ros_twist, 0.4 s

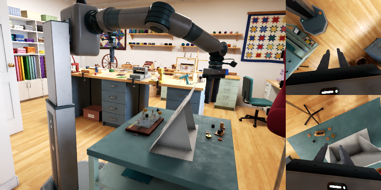R 414 -767 209, -1 1 -100, -100 7 1, 48. L 440 279 339, 0 0 -100, 21 98 0, 31. Base. Camera -433 -1224 442, 63 74 -24, 77 -64 4

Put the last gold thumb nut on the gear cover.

right_twist: {linear: {x: 0.003, y: -0.028, z: -0.222}, angular: {x: 0.01, y: 0.00, z: 0.00}}
right_gripper: {position: 0.048}
left_twist: {linear: {x: 0.000, y: 0.000, z: 0.000}, angular: {x: 0.00, y: 0.00, z: 0.00}}
left_gripper: {position: 0.031}
cmd_vel: {linear: {x: 0.000, y: 0.000}, angular: {z: 0.000}}
